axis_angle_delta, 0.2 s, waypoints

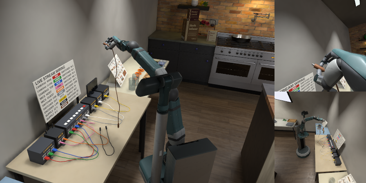R 614 287 1604, 49 72 -49, 85 -28 44, 1, tips 18 34 106, 19 56 108, 6 45 63. Base. Camera -801 566 2043, 83 -30 -48, -33 -94 3

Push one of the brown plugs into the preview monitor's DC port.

position: 0.1 0.1 4.8; rotation: 0.41 -0.91 0.00 5.5; gripper: 0.0; thumb: 0.1 1.2 -0.6; index: 0.2 -1.3 -0.8; middle: 0.0 0.0 0.1
base: 0.0 0.0 0.0
